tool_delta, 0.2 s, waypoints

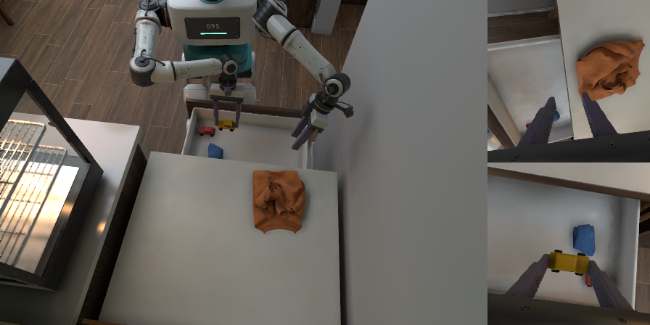R -55 1094 814, -4 94 -33, -99 0 12, 74. L 198 949 633, -35 93 -14, -8 -17 -98, 50. Base. Camera 1829, 1 87 50, 100 -1 0

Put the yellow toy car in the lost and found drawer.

R454492569501499498496 L501500501 B501500500
